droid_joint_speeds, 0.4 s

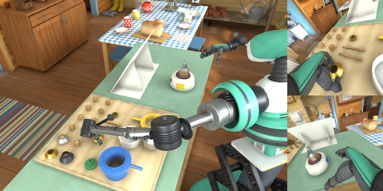R joints 67 37 -39 84 -84 63 -161, 612 -72 139, -28 71 -65, 92 39 4, 96, tips 15 -12 123, 21 106 124, 4 106 125, -13 107 122, -28 104 102. L joints 78 108 -91 67 145 -50 -49, 335 707 10, 2 -20 -98, -99 -16 1, 32, tips 16 -15 108, 16 -79 109, 6 -45 63, -10 -43 56, -22 -41 51. Torso joints 167. Base. Camera -423 748 858, 73 -27 -63, -35 -94 0

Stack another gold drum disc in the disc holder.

[0.00, 0.00, 0.00, 0.00, 0.00, 0.00, 0.00, 0.00, 0.000, 0.000, 0.000, 0.000, 0.000, 0.000, 0.000, 0.000, 0.000, 0.000, 0.000, 0.000, 0.000, 0.000, 0.000, -0.02, 0.03, 0.09, 0.02, -0.06, -0.05, 0.06, 0.83, 0.000, 0.000, 0.000, 0.000, 0.000, 0.000, 0.000, 0.000, 0.000, 0.000, 0.000, 0.000, 0.000, 0.000, 0.000, 0.000, 0.000, 0.000, 0.000]
